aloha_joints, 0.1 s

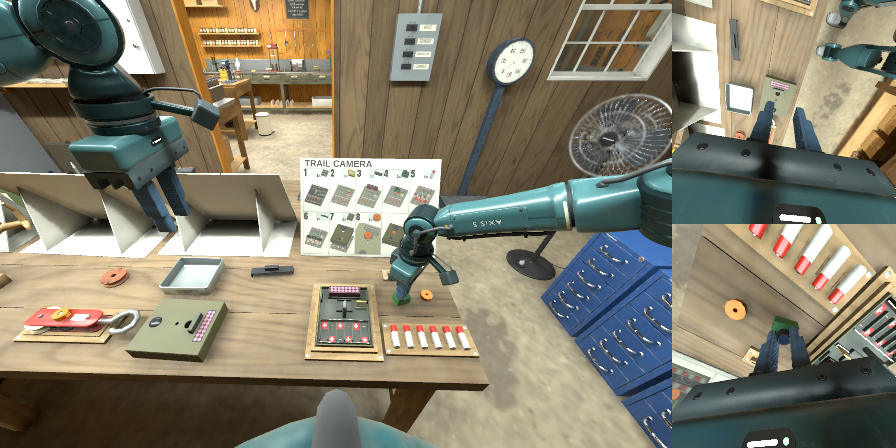R joints 101 31 -126 93 -81 59 9, 482 -165 914, 0 1 -100, -74 67 1, 17. L joints 125 53 -100 110 115 -101 -34, 394 234 1203, 2 2 -100, -100 1 -2, 28. Torso joints 458. Base. Head 0 37. Camera 116 0 1399, 80 0 -61, 0 -100 0
[2.189, 0.930, -1.737, 1.913, 2.004, -1.768, -0.594, 0.25, 1.756, 0.538, -2.199, 1.620, -1.408, 1.027, 0.154, 0.15, 0.458, 0.000, 0.000, 0.000, 0.001, 0.650]

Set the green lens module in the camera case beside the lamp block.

[2.189, 0.931, -1.737, 1.913, 2.004, -1.768, -0.594, 0.25, 1.828, 0.558, -2.164, 1.654, -1.363, 1.099, 0.148, 0.07, 0.458, 0.000, 0.000, 0.000, 0.004, 0.649]
